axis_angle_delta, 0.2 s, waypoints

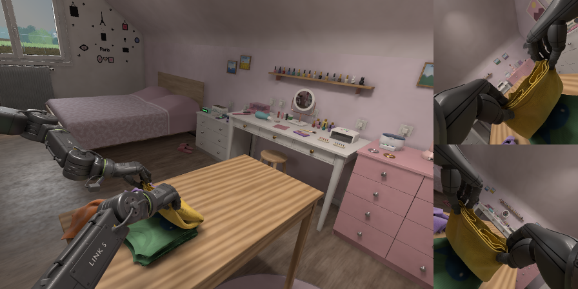R 620 -65 964, 45 27 -85, 74 43 52, 1, tips 16 33 105, 18 50 106, 4 45 107, -11 39 102, -24 40 92. L 588 63 963, 52 -3 -85, -85 5 -52, 2, tips 13 -32 105, 17 -48 107, 4 -47 106, -11 -39 103, -24 -40 91. Base. Camera 419 -588 1387, 51 77 -37, 85 -52 8

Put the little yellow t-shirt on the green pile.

right position: -1.0 -0.3 -1.2; rotation: 0.50 -0.86 -0.04 1.5; gripper: 0.0; thumb: -0.2 1.9 -0.8; index: -0.1 -1.1 -0.4; middle: 0.0 -0.7 -0.4; ring: 0.0 0.0 0.1; little: 0.0 0.0 0.0
left position: -0.9 -0.2 -1.1; rotation: -0.02 -1.00 0.00 1.4; gripper: 0.0; thumb: 0.2 -2.0 -0.9; index: 0.0 1.4 -0.5; middle: 0.0 0.7 -0.3; ring: 0.1 0.2 -0.1; little: 0.0 -0.1 0.0
base: 0.0 0.0 0.0
